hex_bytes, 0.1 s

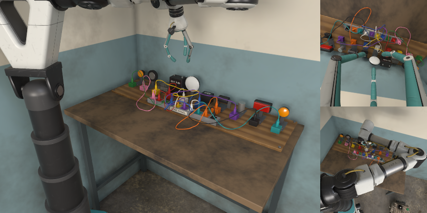R 99 321 1117, 16 96 24, -60 -10 79, 60, tips 0 -36 200, 32 18 200, -31 18 200. Base. Camera 608, -1 46 89, 100 1 0

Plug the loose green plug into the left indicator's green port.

7C17638148147FA897A80800800800800800800800800800800800800
